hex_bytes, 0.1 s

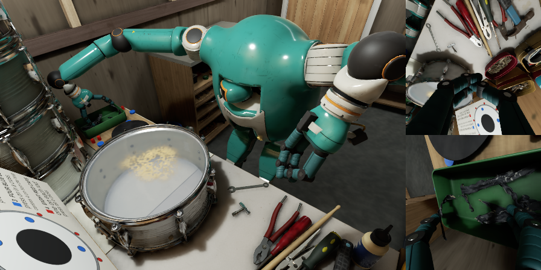R -531 569 898, 31 90 30, -65 43 -62, 120, tips 0 -68 146, 12 67 147, -12 69 146. L 138 350 288, -40 91 -7, 2 -6 -100, 0, tips 0 -1 139, 12 7 141, -12 1 145. Base. Camera 1378, -5 64 77, 100 7 0

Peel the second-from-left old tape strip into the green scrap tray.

7FE80B8008008008002FD8008748138007A7813800798814800800800800800800FFF800800800800800800800800800800800800
